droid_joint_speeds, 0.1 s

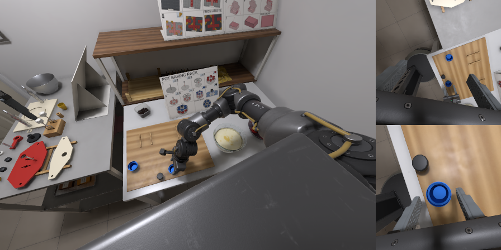R joints 64 23 -106 117 -52 -38 94, 348 -57 828, 9 34 -94, 97 -26 0, 63. L joints 146 35 -132 115 -68 37 -154, 460 302 1242, 0 0 -100, 72 -69 0, 110. Torso joints 825. Base. Head -26 54. Camera 116 -30 1511, 53 -25 -81, -43 -90 0

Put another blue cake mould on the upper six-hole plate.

[0.01, -0.03, 0.00, -0.02, -0.02, 0.01, 0.03, 0.43, 0.00, 0.02, -0.02, -0.01, 0.00, -0.01, -0.04, 0.00, -0.001, 0.000, 0.000, 0.00, 0.00, 0.00]
